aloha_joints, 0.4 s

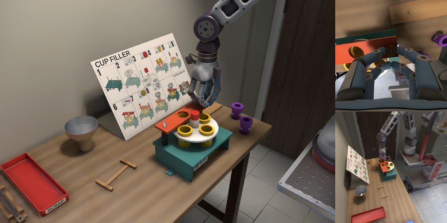R joints -21 15 121 0 45 118, 704 153 164, 0 0 -100, -12 -99 0, 19, tips 18 -17 147, 18 18 147, -18 7 143, -18 -7 143. Torso joints 374. Base. Camera 237 836 657, 57 -61 -55, -74 -68 -1
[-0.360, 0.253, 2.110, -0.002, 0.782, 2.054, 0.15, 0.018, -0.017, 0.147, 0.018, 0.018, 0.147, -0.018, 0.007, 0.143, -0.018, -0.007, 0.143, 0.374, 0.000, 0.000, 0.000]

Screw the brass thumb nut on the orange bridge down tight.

[-0.381, 0.277, 2.074, -0.006, 0.795, 2.904, 0.03, 0.019, -0.009, 0.143, 0.018, 0.007, 0.142, -0.018, 0.007, 0.142, -0.018, -0.007, 0.143, 0.374, 0.000, 0.000, 0.000]
